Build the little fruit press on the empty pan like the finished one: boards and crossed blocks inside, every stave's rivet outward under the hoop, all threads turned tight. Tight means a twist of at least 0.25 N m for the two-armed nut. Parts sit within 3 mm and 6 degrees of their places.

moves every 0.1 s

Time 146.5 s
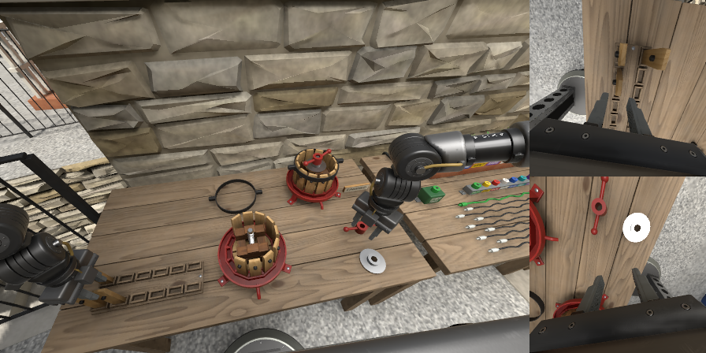C547 R581647326500600500565500424050e632548311 L389658288500600500491500600033e349558256

L486502497500485501500
L493501499500493501500
hold
L500500501500500500500
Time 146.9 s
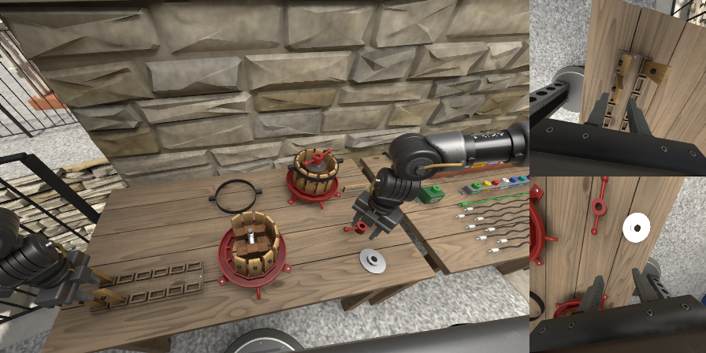C547 R581647326500600500565500424050e632548311 L386658288500600500481500598033e347559252

hold
hold
L501505500
L501512500
L501519500500501500500
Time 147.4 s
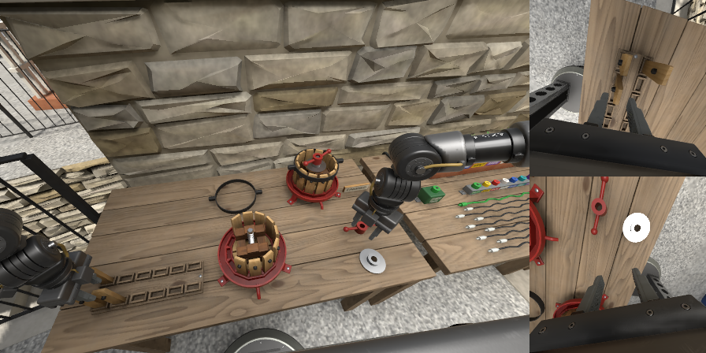C547 R581647326500600500565500424050e632548311 L387659288500600500482500598033e348560254

L501522500
L500519501
L500513501
L500506500
